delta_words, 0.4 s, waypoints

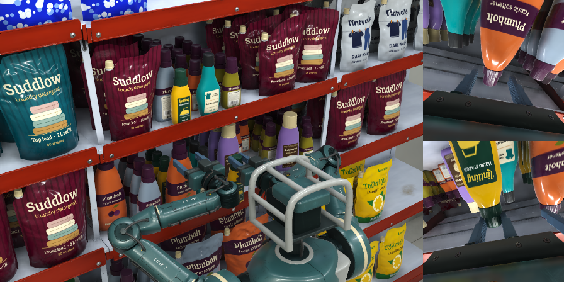R 83 891 1554, -56 0 83, -83 0 -56, 31. L -70 860 1489, -57 -5 82, -82 0 -57, 67. Base. Camera 2121, 0 47 88, 100 0 0

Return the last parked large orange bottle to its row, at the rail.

R up 1 tipaway 0 close 30 L left 27 up 1 away 38 tipright 1 B500500500
